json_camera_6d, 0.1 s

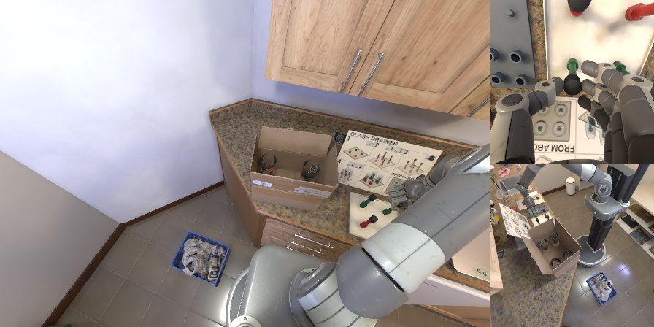R 730 186 866, 0 59 80, -95 -26 19, 24, tips 0 -24 175, 30 21 178, 0 23 179, -30 21 178. Base. Camera 1848, 0 -59 -81
{"arm": {"position": [0.730, 0.186, 0.866], "rotation": [-0.323, 0.761, -0.563, -0.946, -0.259, 0.192], "gripper": 0.024, "thumb": [0.000, -0.024, 0.175], "index": [0.030, 0.021, 0.178], "middle": [0.000, 0.023, 0.179], "ring": [-0.030, 0.021, 0.178]}, "base": [0.000, 0.000, 0.000]}

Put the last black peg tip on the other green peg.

{"arm": {"position": [0.730, 0.189, 0.870], "rotation": [-0.323, 0.761, -0.563, -0.946, -0.259, 0.193], "gripper": 0.009, "thumb": [0.000, -0.021, 0.174], "index": [0.030, 0.021, 0.178], "middle": [0.000, 0.018, 0.177], "ring": [-0.030, 0.021, 0.178]}, "base": [0.000, 0.000, 0.000]}
